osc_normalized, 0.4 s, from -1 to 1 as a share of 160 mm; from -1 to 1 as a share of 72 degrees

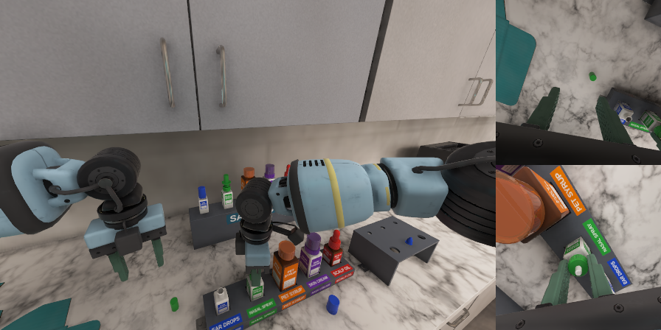R 483 -18 88, 0 0 -100, -100 -2 0, 26. L 445 216 163, 1 0 -100, 49 -87 0, 52. Base. Camera 198 0 473, 94 0 -34, 0 -100 0

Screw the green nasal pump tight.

[-0.003, -0.006, -0.002, 0.004, 0.004, 0.003, 0.34, 0.000, 0.000, 0.000, 0.000, 0.000, 0.000, 0.05, 0.000, 0.000, 0.000]
